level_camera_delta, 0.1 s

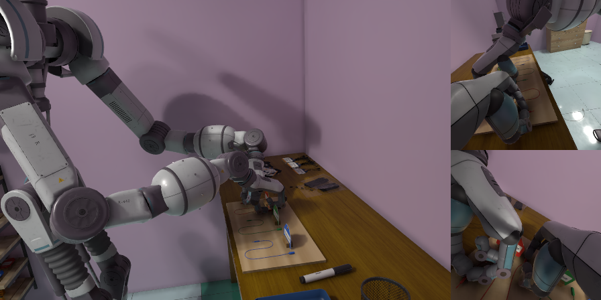R 114 527 981, 6 99 12, 98 -8 20, 1, tips 24 41 133, 27 72 135, 8 54 88. L 30 525 1055, -35 93 -14, -28 4 96, 0, tips 24 -48 133, 28 -65 136, 8 -55 92. Base. Camera 535, -2 28 96, 100 8 0

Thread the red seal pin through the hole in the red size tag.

R486503497500505500499t500502499i501496499m500500498 L500488504500500500500t500496498i501504497m500501497 B500500500
